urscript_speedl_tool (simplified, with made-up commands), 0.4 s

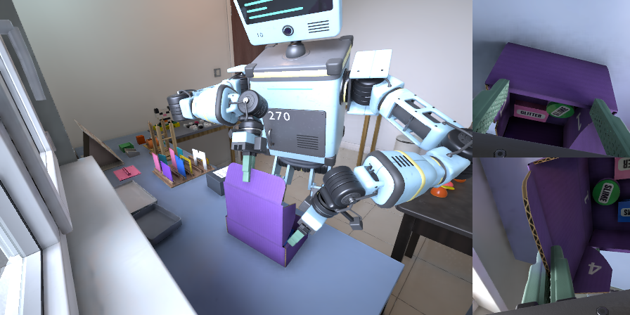R 11 304 529, -14 88 -46, 59 45 67, 2. L 156 467 486, -34 89 29, -65 0 -76, 90. Base. Camera 552, -3 41 91, 100 7 0

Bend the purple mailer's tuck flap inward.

right: speedl(in_tool([0.002, 0.006, 0.006, 0.36, 0.00, -0.07]), a=5)
right: rq_move(254)
left: speedl(in_tool([0.000, 0.000, 0.000, 0.00, 0.00, 0.00]), a=5)
left: rq_move(46)
set_base([0.000, 0.000, 0.000])
